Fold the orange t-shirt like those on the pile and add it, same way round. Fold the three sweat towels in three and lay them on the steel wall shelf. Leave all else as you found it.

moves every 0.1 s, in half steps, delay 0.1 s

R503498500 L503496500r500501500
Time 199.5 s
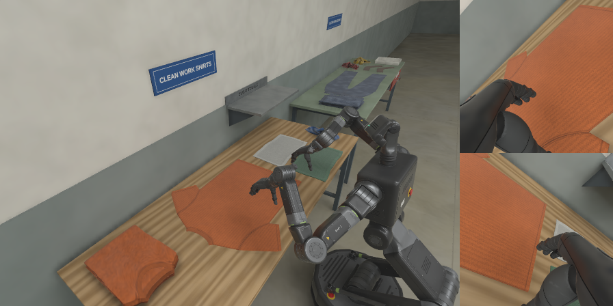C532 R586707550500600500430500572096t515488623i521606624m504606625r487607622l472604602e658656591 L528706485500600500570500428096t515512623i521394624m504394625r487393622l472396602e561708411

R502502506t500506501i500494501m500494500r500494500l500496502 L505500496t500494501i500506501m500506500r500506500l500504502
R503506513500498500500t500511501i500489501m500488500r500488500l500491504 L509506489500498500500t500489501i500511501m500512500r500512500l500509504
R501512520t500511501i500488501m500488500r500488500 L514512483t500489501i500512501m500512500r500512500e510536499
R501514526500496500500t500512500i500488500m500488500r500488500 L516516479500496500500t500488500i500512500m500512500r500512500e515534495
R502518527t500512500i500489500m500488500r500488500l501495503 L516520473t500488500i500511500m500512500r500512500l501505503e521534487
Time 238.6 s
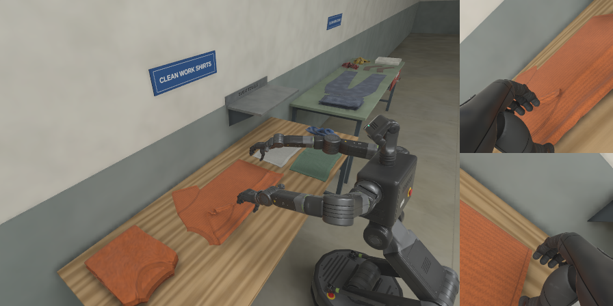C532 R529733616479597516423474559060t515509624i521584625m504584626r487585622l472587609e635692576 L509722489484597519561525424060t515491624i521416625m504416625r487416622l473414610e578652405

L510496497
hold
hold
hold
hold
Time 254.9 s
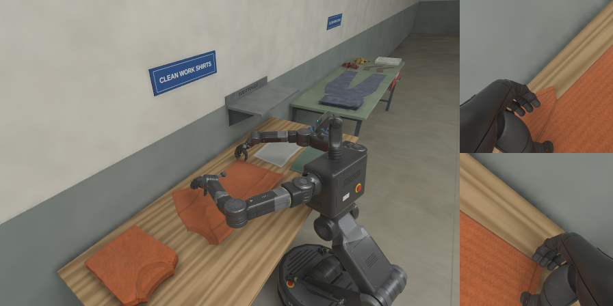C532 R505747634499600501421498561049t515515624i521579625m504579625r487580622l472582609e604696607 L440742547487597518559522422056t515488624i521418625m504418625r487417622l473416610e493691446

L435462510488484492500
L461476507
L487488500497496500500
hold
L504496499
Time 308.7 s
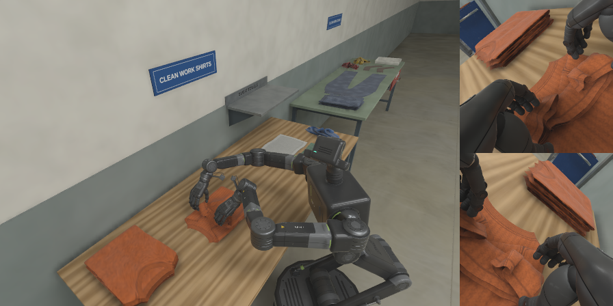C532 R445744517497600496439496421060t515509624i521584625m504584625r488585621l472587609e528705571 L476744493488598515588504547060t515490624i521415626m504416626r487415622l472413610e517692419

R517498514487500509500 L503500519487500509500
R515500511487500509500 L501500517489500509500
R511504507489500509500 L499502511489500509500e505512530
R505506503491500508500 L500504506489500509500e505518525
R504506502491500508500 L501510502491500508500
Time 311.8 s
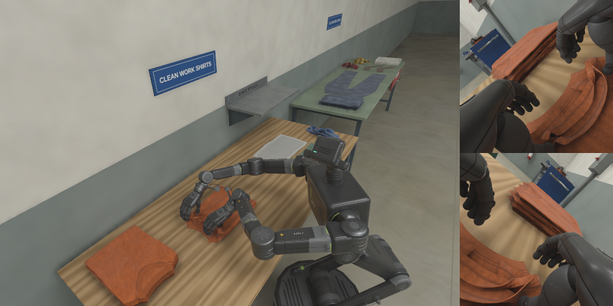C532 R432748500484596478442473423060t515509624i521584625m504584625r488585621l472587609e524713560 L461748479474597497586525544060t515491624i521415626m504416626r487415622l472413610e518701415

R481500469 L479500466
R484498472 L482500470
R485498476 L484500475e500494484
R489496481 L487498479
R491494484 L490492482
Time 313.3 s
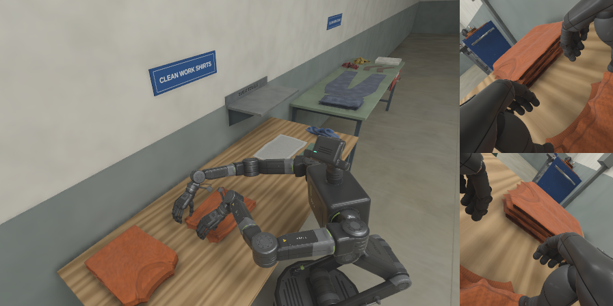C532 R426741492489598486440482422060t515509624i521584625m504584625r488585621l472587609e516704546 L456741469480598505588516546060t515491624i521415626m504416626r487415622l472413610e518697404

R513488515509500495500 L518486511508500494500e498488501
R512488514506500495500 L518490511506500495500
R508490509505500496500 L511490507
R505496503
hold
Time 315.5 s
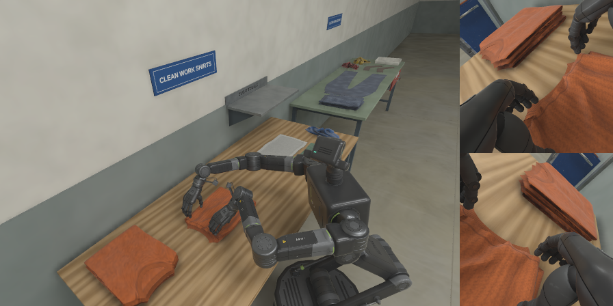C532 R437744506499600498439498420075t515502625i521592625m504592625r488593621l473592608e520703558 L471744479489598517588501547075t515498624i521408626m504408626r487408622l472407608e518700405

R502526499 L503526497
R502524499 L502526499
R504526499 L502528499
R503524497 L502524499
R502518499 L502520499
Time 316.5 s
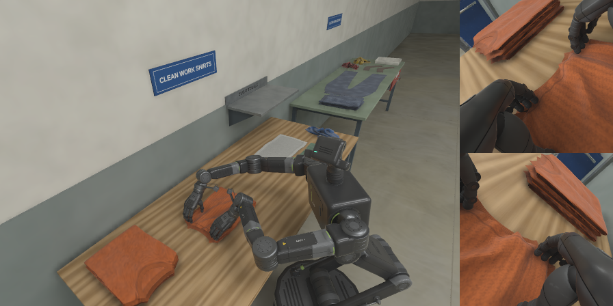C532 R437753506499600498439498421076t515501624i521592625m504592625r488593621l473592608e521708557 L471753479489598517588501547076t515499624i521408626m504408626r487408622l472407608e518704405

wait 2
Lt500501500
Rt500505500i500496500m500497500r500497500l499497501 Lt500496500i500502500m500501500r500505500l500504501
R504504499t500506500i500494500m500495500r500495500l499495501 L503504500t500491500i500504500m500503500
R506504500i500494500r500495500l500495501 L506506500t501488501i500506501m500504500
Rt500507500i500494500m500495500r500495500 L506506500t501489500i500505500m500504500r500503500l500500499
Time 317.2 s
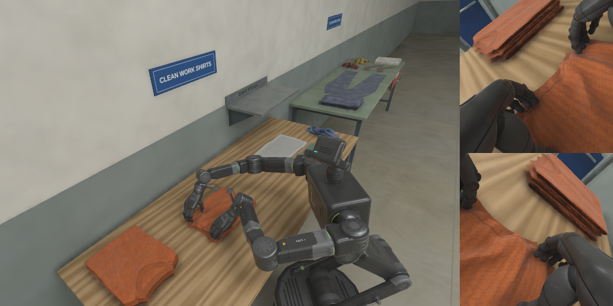C532 R437753506499600499439498421071t515502624i521588625m504589625r488589621l473586610e521708557 L471753479489598518588501547071t515496625i521411626m504409625r487412622l473414610e518704405

R504504502t500507500i500494500m500495500r500495500 L504506499t500490500i500505500m500504500r500503500l499499499
Rt500507500i500494500m500495500r500495500 L504506499500500500500l499499499
R504502502t500507500i500495500m500495500r500495500l499503498 Lt500491500i500504500m500505500r500504500l499500499
Rt500507501i500495500m500495500r500495500l499503498 L504506499t500491499i500505500m500505500r500505500l499501498
R504504502t500507501i500495500m500495500r500495500l499508498 L504504499t500491499m500506500l499501498
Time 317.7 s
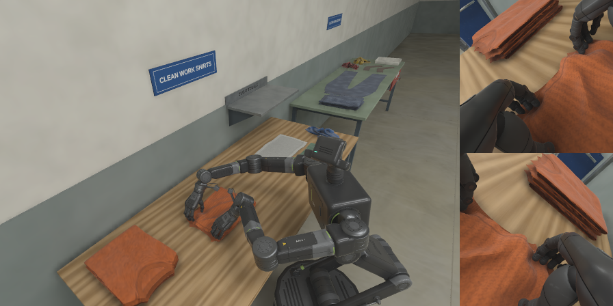C532 R437753507499600499439498420060t515506624i521580625m504583625r488582621l474583611e521708558 L472753479490598518588501547059t516489625i521417626m505414625r487417622l473418611e518705405

R504504502t500507501i500495500m499495500r500495500 L506504500t500491499i500505500m499506500r500505500l499502498
R504504502t500506500i500495500m499495500r500495500 Lt499491499i500506499m499507500r500506499l500504499
R504504502i500495500m500495500r500495500 L504504499t499491499i500506499m500507500r500506499l500505500
R504504502i500495500m500495500r500495500 L504504499t499491499i500506499m500506500r500505500l500505500
R504504502t500506500i500495500m500494500r500495500 L504504499t499492499i500506500m500506500r500505500l500504500
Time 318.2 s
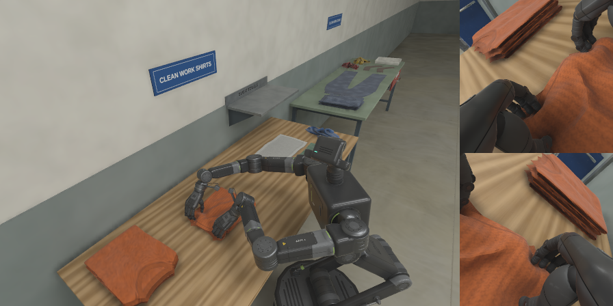C532 R438753507499600499439498420051t515509624i521574625m504576626r488574621l473591609e522708559 L473753480489598518588501547043t516481624i521424625m504422625r487425621l473423609e518705406

R504504502i500495500m500494500r499495500 L506504498t499492499r500504500l500504500
R504504502t500506500i500495500m500494500r499496500 L507504499t499493499i500505499m500505499r500504500l500504500
R504504502i500495500m500494500r500495500 Lt499493499i500505499m500505499r500504500l500504500
R505504503t500506500i500495500m500494500r500495500 L506504500t499494499m500505499r500504500l500503500
Rt500506500i500494500m500494499r500495500 Lt499494499i500504500m500504500l500503500
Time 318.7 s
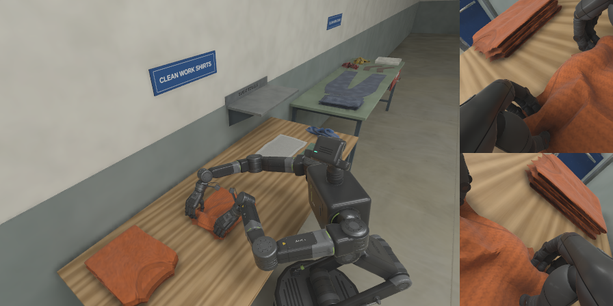C532 R438753508499600498440498420041t515512624i521567626m504569626r487567621l473591609e522708560 L474753480489598518588501547031t516475623i521430624m504428624r487431622l472429609e518705406

R504504502t500506500i500494500m500494499r500495500 L506504498m500504500r500502500
R504504502t501506500i500494500m500494500r500495500 L506504498t500495499i500503500r500502500l500502500
R505504503t501507500i500493500m500494500r500495500 L507504499t500494499i500504499m500504499r500503500l500502500
Ri500493500m500494500r500495500 Ll500502500
R505506503t501507500i500492499m500493499r500495500 L506504500m500504500
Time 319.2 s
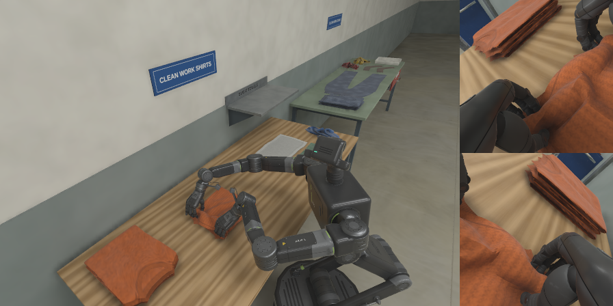C532 R439753508499600498440498420032t514515625i521561626m504563626r487560622l472591609e523708561 L474753481489598518588501547026t517472623i521432625m504430625r487434622l472432609e518705406

R505506503t500508500i500491499m500493499r500495500 L506502500i500503500l500501500
R505506506t500503500i500491499m500493499r500495500 L507502499t499495499r500501500l500501500
Ri499492498m500494499r500495500 L508504501i500504500m500504499r500502500l500502500
R505506503i499496498m500494499r500494500 Lt499495499
R505506503i499498499m500494499r500494500 L506504500i500504499m500504499r500502500
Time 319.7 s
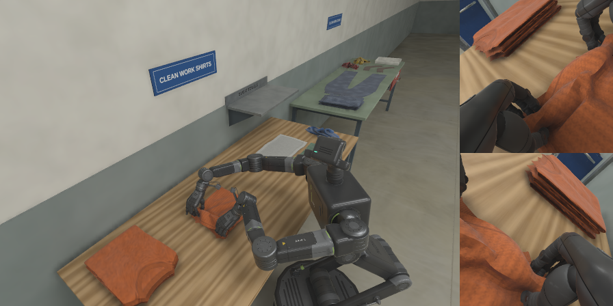C532 R439752509499600498440498420022t515516625i521552626m504554626r487553622l472591609e523708562 L475753481489598518588502547022t517469623i521434625m504432625r487436622l472435609e518705407

Rm500495500 Lt499495499l500501500
R504506505m500494500r500497499
Rt501508499i500497499m500498499 Lm500504499r500502500
Rt501513498i500494498m500497498
Rt501518497i499492497m501497497 Li499504499
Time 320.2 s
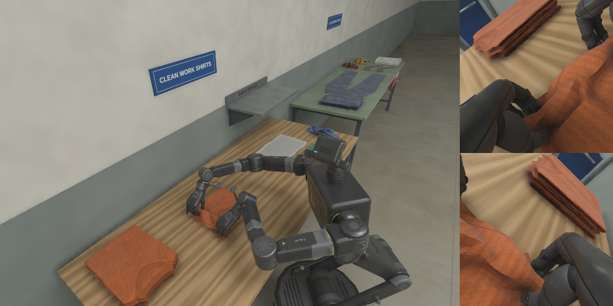C532 R440752509499600498440498420019t515517625i521552626m504551626r487547621l472591609e523708562 L475753481489598518588502547020t517469623i521435624m504433625r487437622l472436609e518705407

Ll500501500
R503506500
Lt499495499
Li500503500m500504500
hold
Li500504499
Rm500496499 L504504499t499494499i500505499m500505499r500502499l501501500
hold
Ri500493498
Lm500505499r501502500l500501500
Lt499494498l500501500
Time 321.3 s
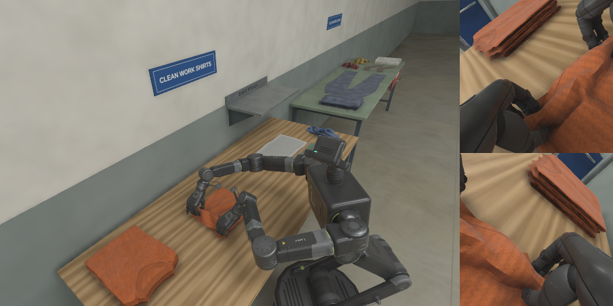C532 R440753510499600498440498420015t515520624i520551625m504551626r487547621l472591609e523708562 L475753482489598518588502547018t517468623i521437625m504434625r487439622l473438609e518705407

Rt501515497m500495498 Li500505499r500502500
Ri500493497 Lr500502500l500501500
hold
hold
R503496500e498492501 L504494499
R503486500 L504484499
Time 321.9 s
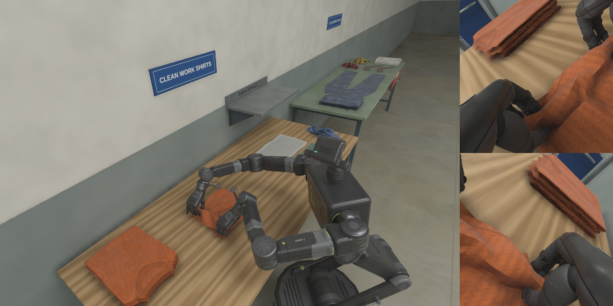C532 R440752510499600498440498420015t515520624i522550625m504550625r487547621l472591609e523708562 L475753482489598518588502547017t517468623i521437625m504435625r487440622l473439609e518705407

R504474502 L504472499t499493499e497480500
R504466502 L504464499m500504499r500502499
R505458503 L506458500l500501500
R505458503 L507458502t499493498i499504499m500504499
R507460505 L508460503498500501500i499505499r500502500l500502500
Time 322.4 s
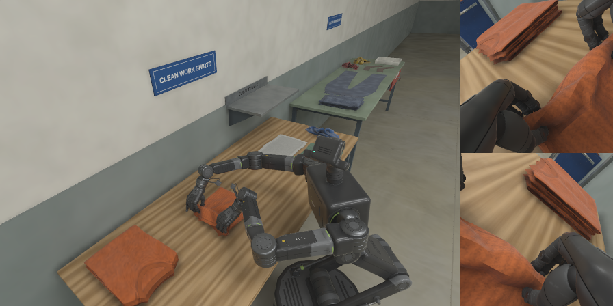C532 R440746510499600498440498420013t515522624i522550625m504550626r487547621l472591609e523705564 L476746482489598518588501547014t517467623i521438625m504437625r487441622l473439609e518701407

R507460505498500501500 L509462508
R508464506497500503500 L509466508497500503500i500505499r500502500
R509468508 L509470508497500503500m500504499
R509476508498500501500 L508476506
R507480505498500501500 L507480505498500501500t500492498i500505499
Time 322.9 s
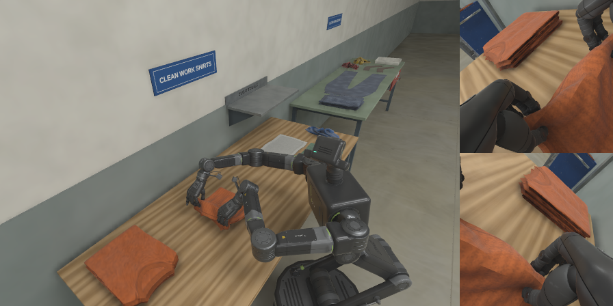C532 R442738512498600497439496421013t515522624i522550625m504550626r487547621l472591609e525702566 L478738484488598516588503547013t516466623i521439625m504438625r487442622l473441609e517697410

R504488502498500501500 L504488502r500502500
L504494499l500501500
L503498497i500506499m501504499
Lr501502499
Lt499491498l500501500
Li499506498m500504499r500503499
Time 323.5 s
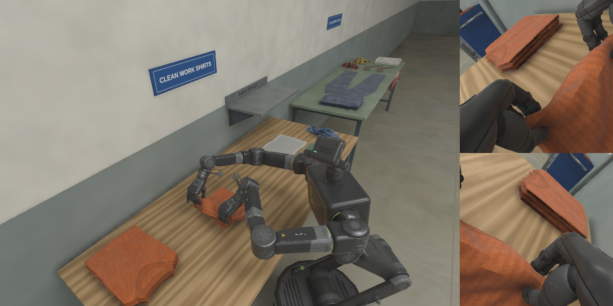C532 R442735513497600496440495421013t515522624i522550625m504550626r487547621l472591609e525701568 L478735485487598515588504547013t517467624i521440626m504439626r488443622l472442609e517695411

Ll500501500
Lt499490497i499507498m500505498l500501500
Ll500501500
hold
Lr501502500
hold
R505486503498500501500 L508486503498500501500e499486508
R508472509497500503500 L513472510495500504500t500489497e499476517
R512458514494500505500 L516460515494500505500e500462524
R513456515494500505500 L517456517494500505500e502450527
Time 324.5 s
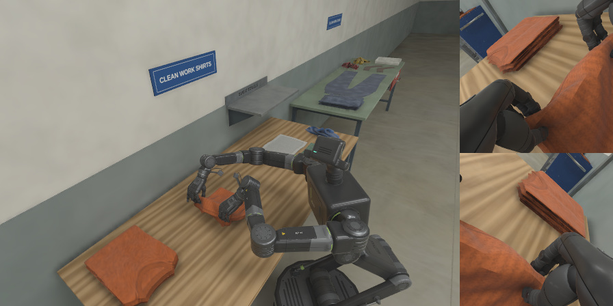C532 R443734514497600495440494421013t515522624i522550625m504550626r487547621l472591609e526701569 L479734485487598514588505547012t516467624i521440626m504440626r488444623l472444609e517693412

R514452517494500505500 L516452515494500505500l500501500e505438525
R515450514494500505500 L515452514494500505500r500503499e508434528
R515448514492500506500 L515450514491500505500e511436528
R512446514491500508500 L513446512491500505500e515434530
R510440512490500506500 L512440511491500508500r500502499e516440528
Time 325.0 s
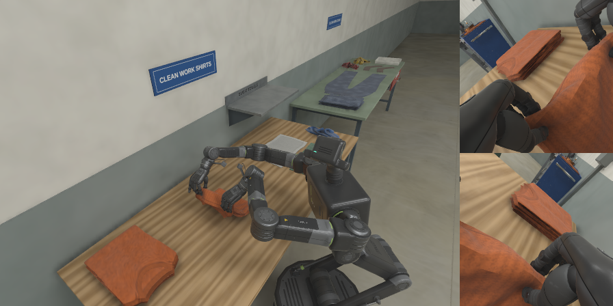C532 R446722518492599490440487421013t515522624i522550625m504550626r487547621l472591609e530698575 L482723490482598509588512546012t517466624i521440626m504440626r487445623l472445609e519678419

R509438508490500506500e512482514 L511438507491500508500e519442526
R508436506489500509500e504486507 L508436503488500508500e522438523
R505432506489502509500e508484509 L505430503488502508500e524442522
R508430506489502509500e508484509 L505430503488504510500e523452520
R506428508488504510500e509484511 L503428500488504510500
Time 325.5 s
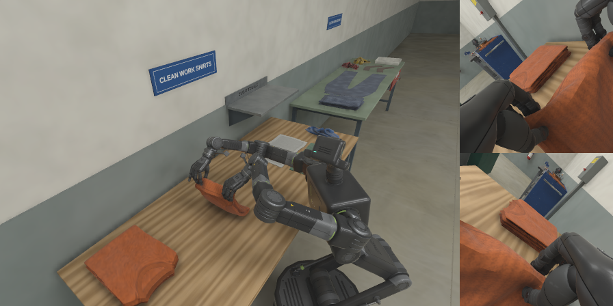C532 R447707520485597480441475423013t516522624i522550625m504550626r487547621l472591609e533694578 L484707492476597499587522544012t517466624i521440626m504440625r487445622l472445609e524662425

R507428505485504510500 L502428499488504510500
R507432505485506510500 L502432499486506512500m500505499
R507438505488508510500 L499438496486506512500
R504442502488508510500 L497442490488508510500
R502442493488510510500 L490444479488512510500i500507498
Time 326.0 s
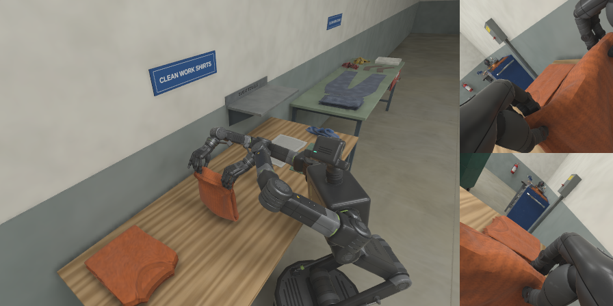C532 R448688522474592469441460430013t516522624i522550625m504550626r487547621l472591609e535691581 L483688492466593489586536536011t517466624i521440626m504441626r487445622l472445609e529652427

R498444486489514512500 L483444467489514512500t499489497
R495446475489518512500 L475446455489516512500e511472451
R492448470489520512500 L470448447489518512500
R491454465489520512500 L466454442489520512500i500508498m500505498r500502499l500501500
R489462462489522512500e496484495 L462460437491522511500
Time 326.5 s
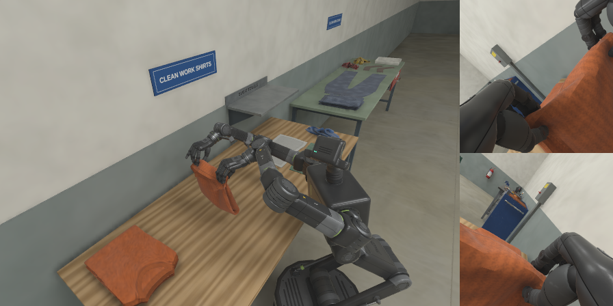C532 R446674518461585465437447443012t515523624i522550625m504550626r487547621l472591609e536688581 L477674484455588484585548521011t517466624i521440626m504441626r487445622l472445609e532645417

R488470458491522511500 L461470439493522511500t499489497
R488478458493520511500 L462480437493520511500r501503500
R489486457495518510500 L464488439495520510500
R489490457497518508500t501513498 L462492440495518507500t498488496
R489492454497520508500 L461492439497518508500i499508497r500502499
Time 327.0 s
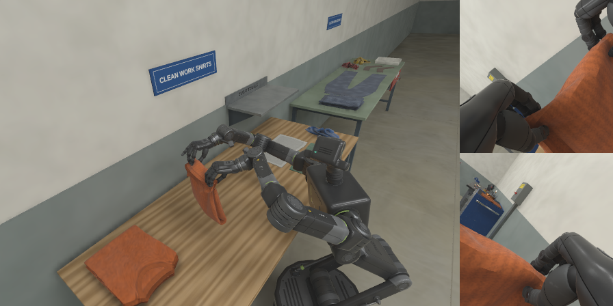C532 R442668509448579467434438458012t515523624i522550625m504550626r487547621l472591609e533685579 L467668470445583487583556503011t518466624i521440626m504441626r487446622l472446609e533647397

R488492452497520508500 L461492436497518508500m500505498
R487494448497518508500 L461494433497518508500
R485494445498518507500m500495498 L461494433498518507500
R486496444497518505500 L460496432498518507500
R486494444498518507500e470494449 L460494432498518507500
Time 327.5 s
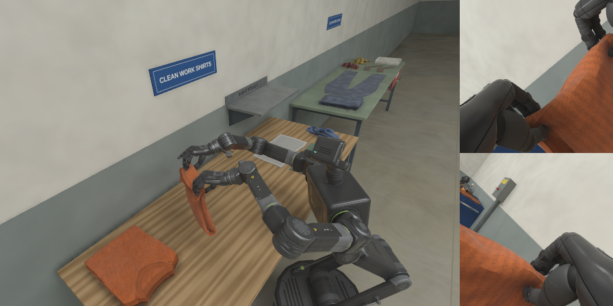C532 R438667497438574474432433471012t515523624i522550625m504550626r487547621l472591609e527685570 L456667455438578494578561487010t518466624i521440626m503442626r487447622l472446609e535654379

R486494444498516507500t501513497i498492497e470494447 L460494432498516507500
R486494444498516507500e471494441 L460494434500516506500
R485496442497516505500e471496435 L460498434500514506500
R485494442500516506500m501494497 L461494436500514506500
R486498444501514504500 L462496437500514503500
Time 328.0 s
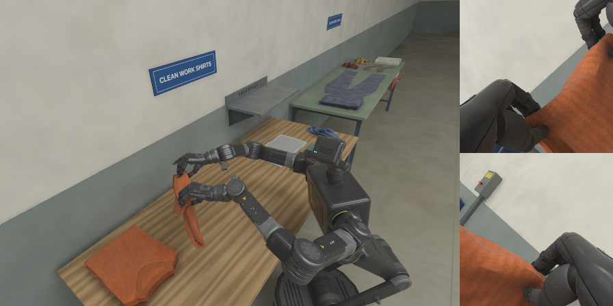C532 R432666481430570483432428484012t514523624i521550625m503550626r487547621l472591609e519683556 L443666436434575503572565474010t518466624i521440626m503442626r487447622l472446609e539661365

R487496445500514503500 L464496439500514503500
R486496446498512504500 L465496443501514504500e510510484
R486496449498512504500 L466496445500512503500
R487498451500512503500 L469496448500512503500
R489496454500512503500e493484433 L471494451500510503500
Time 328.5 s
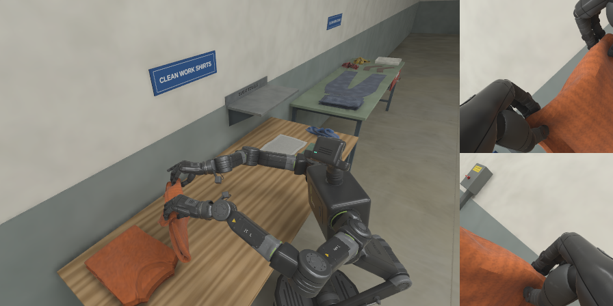C532 R428666467427568491433427492012t514523624i521550625m504550626r487547621l472591609e514682538 L433666421433573512566566465010t518466624i521440626m503442626r487447622l472446609e542665360

R489498457501510502500 L473496452500510503500
R489496459500510500500 L474496457498510501500
R489496462500508500500 L476498463498508501500
R491496468498508501500 L478498468498508501500
R496496480 L487496479
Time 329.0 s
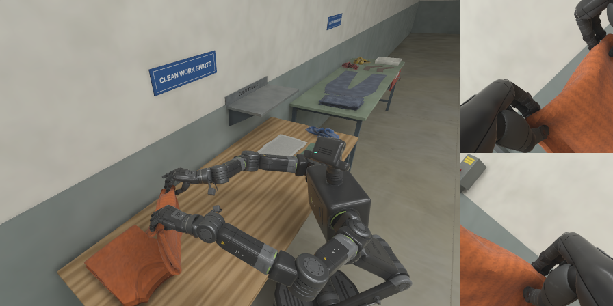C532 R424665455426568498432426498012t514523624i521550625m504550626r487547621l472591609e513678522 L425666409433573518562567460010t518466624i521440626m503442626r487447622l472446609e540669360

L496496493
L503496503
hold
L504496505500500500500
hold
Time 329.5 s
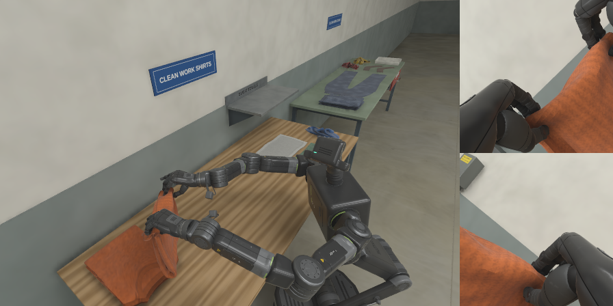C532 R423665452426567499433426500012t514523624i521550625m504550626r487547621l472591609e513678518 L423666406434572519561567458010t518466624i521440626m503442626r487447622l472446609e539671360

hold
R502498506
hold
hold
hold
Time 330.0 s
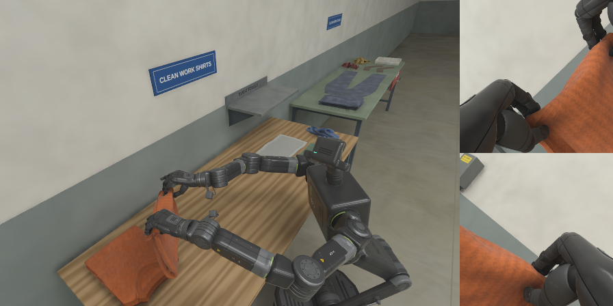C532 R423665452426567499433426500012t514523624i521550625m504550626r487547621l472591609e513678518 L423666406434572519561567458010t518466624i521440626m503442626r487447622l472446609e539671360

hold
hold
hold
hold
hold
hold
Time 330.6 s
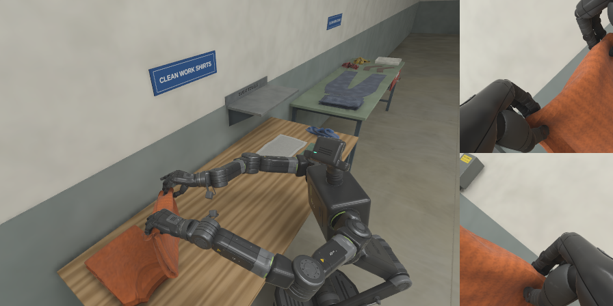C532 R423665452426567499433426500012t514523624i521550625m504550626r487547621l472591609e513678518 L423666406434572519561567458010t518466624i521440626m503442626r487447622l472446609e539671360

hold
hold
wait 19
B501503498
B504508493
B507516487
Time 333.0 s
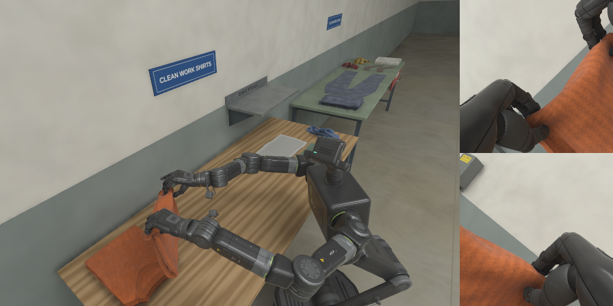C532 R423665453426567499433426500012t514523624i521550625m504550626r487547621l472591609e513678518 L423665406434572519561567458010t518466624i521440626m503442626r487447622l472446609e538671360

B511523482
B514530477
L502498496 B517536472
B520542467
B523547463
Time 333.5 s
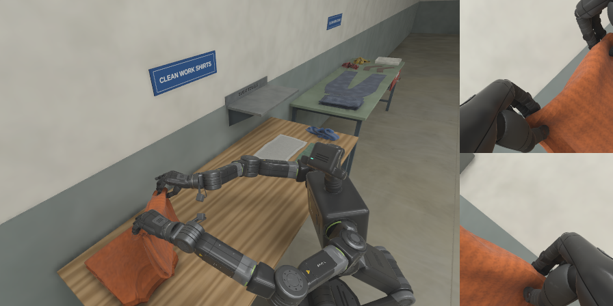C532 R415666453426567506433426505012t514523624i521549625m504550626r487547621l472591609e511678512 L412666407436572525558567453010t518466624i521440626m503442626r487447622l472446609e525671353

B525552459
B527556456
B529559453
B531561451
B532563449
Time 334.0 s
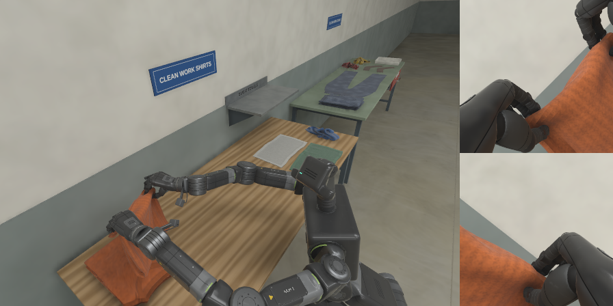C532 R403665454428567516435426515011t513523624i521549625m504550626r487547621l472591609e506678498 L393666409440572534550567445010t518466624i521441626m503442626r487447622l472446609e495671339

B532564449
B532564449
B532563450
B531562451
B530560452
